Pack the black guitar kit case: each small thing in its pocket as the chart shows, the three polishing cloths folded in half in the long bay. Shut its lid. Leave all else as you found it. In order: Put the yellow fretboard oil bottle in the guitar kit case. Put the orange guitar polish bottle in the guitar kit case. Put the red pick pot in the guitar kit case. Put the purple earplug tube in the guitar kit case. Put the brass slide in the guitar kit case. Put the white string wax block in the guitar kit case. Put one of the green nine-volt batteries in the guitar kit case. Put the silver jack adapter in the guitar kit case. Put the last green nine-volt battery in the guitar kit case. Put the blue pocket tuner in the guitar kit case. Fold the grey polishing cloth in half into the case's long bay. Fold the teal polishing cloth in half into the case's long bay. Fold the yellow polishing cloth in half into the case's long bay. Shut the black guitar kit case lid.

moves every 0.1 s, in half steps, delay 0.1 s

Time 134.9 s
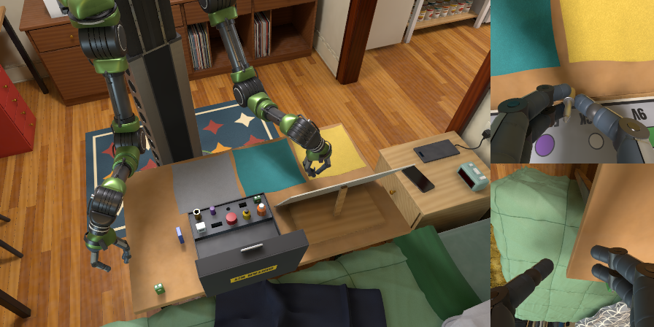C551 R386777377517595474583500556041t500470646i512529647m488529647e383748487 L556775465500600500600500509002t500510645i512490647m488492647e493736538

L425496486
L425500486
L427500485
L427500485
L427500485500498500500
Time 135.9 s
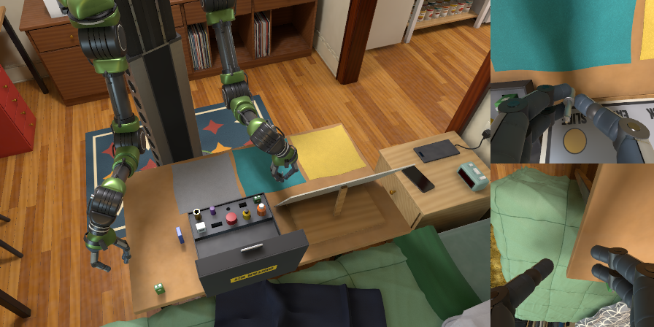C551 R386777377517595474583500556041t500470646i512529647m488529647e383748487 L523773457500600499599500511002t500510645i512490646m488492646e479739538

L427500485
L428500484500498500500
L428502482498496501500
L431502479499496503500
L432504476499494503500
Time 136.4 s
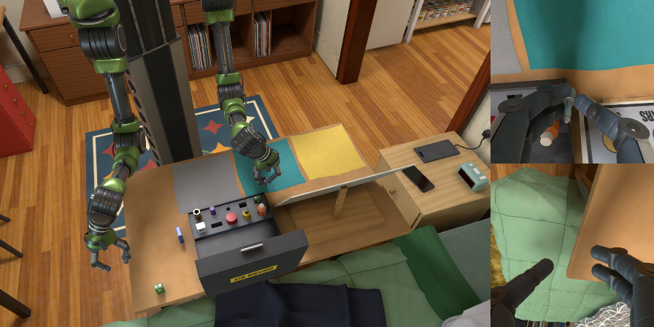C551 R386777377517595474583500556041t500470646i512529647m488529647e383748487 L508774453500600499599500513002t500510645i512490646m488492646e474739536

L432504472499492503500
L431504470499490503500
L433502469499490503500
L434504471502492504500
L434502471502492504500
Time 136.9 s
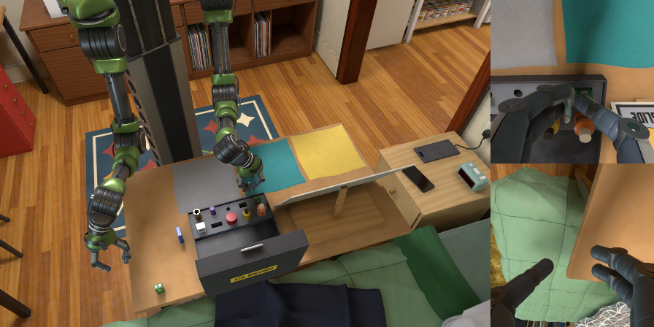C551 R386777377517595474583500556041t500470646i512529647m488529647e383748487 L493774446498600499598502519002t500510645i512490646m488492646e469735530

L432504472500492504500
L433508469499492503500
L438514470499492503500
L452524472
L467530477
